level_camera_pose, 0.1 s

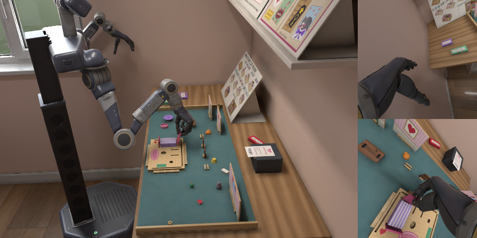R -27 809 1302, -32 94 -10, 95 32 -4, 1, tips 15 38 125, 24 53 126, 6 54 125, -10 42 57, -22 41 52. L -370 607 1962, 0 100 0, -91 0 -43, 96, tips 15 12 123, 21 -106 124, 4 -106 125, -13 -107 122, -28 -104 102. Base. Camera 1697, -2 49 87, 100 4 0
R493702575468594490595532496001t500500500i500500500m500500500r500500500l500500500 L408652741500600500409500457096t500500500i500500500m500500500r500500500l500500500 B500500500

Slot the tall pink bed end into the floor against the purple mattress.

R493704576468594490595532496000t501508498i499495498m500496498r500499500l501499501
